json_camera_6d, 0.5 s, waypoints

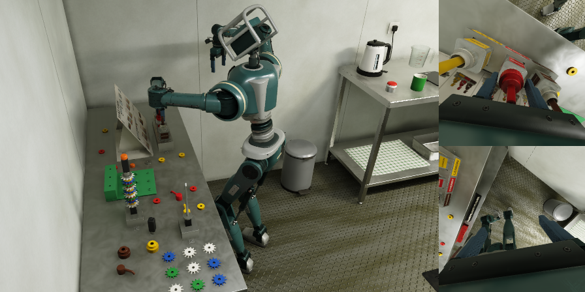R -5 -457 2125, 0 83 56, 49 -49 72, 110. L -330 -164 2074, 0 83 56, 49 49 -72, 57. Base. Camera 1157, 0 -83 -56
{"right": {"position": [-0.005, -0.457, 2.125], "rotation": [-0.872, -0.271, 0.407, 0.489, -0.487, 0.724], "gripper": 0.110}, "left": {"position": [-0.330, -0.164, 2.074], "rotation": [0.873, -0.269, 0.406, 0.487, 0.487, -0.725], "gripper": 0.057}, "base": [0.000, 0.000, 0.000]}

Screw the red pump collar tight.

{"right": {"position": [-0.005, -0.457, 2.125], "rotation": [-0.872, -0.271, 0.407, 0.489, -0.487, 0.724], "gripper": 0.110}, "left": {"position": [-0.330, -0.163, 2.074], "rotation": [0.929, -0.204, 0.309, 0.371, 0.519, -0.770], "gripper": 0.040}, "base": [0.000, 0.000, 0.000]}
